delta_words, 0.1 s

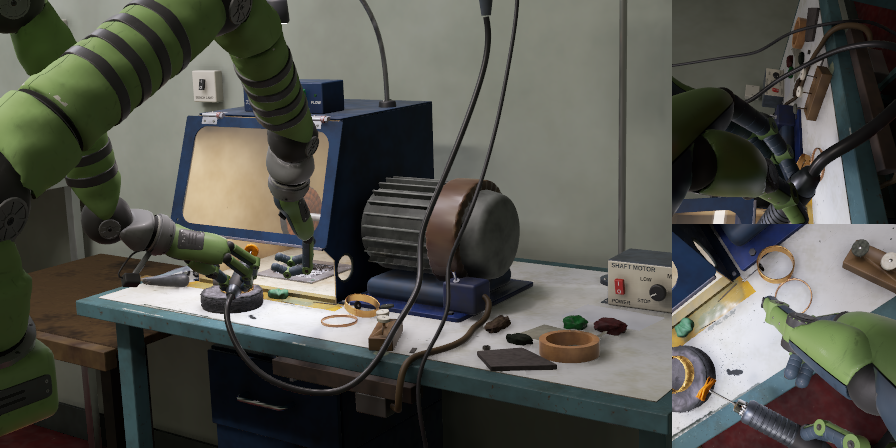R -154 412 1825, -69 58 42, 69 71 15, 0, tips 73 112 91, 22 80 122, 5 84 130. L -191 459 1792, 32 65 68, -94 19 27, 21, tips 15 -23 147, 23 -60 145, 7 -58 144. Camera 565, -1 20 98, 100 4 0

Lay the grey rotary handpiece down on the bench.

R right 11 up 11 near 11t500500500i500500500m500499500 L right 5 down 6 away 9 tipnear 1 cw 1 tipleft 1 close 15t503479499i497518493m500506498
